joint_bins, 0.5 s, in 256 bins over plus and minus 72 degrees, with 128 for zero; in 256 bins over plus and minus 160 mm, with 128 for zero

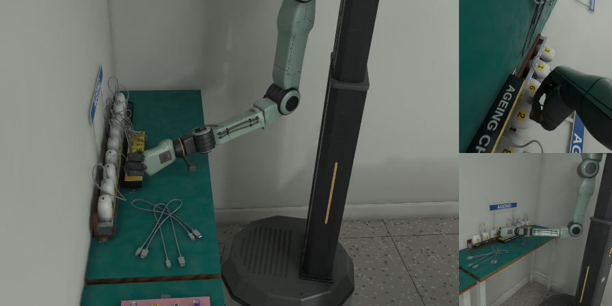R joints -45 -3 90 -71 -18 -6, 564 340 78, 96 -15 -24, 17 98 7, 0, tips 21 47 129, 25 63 132, 8 54 75, -13 52 67. Torso joints 695. Base. Camera 45 1732 1114, 11 -82 -56, -99 -15 4

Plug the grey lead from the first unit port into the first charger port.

129 129 126 125 129 131 0 128 127 129 128 128 129 128 128 129 128 128 128 128 128 128 128
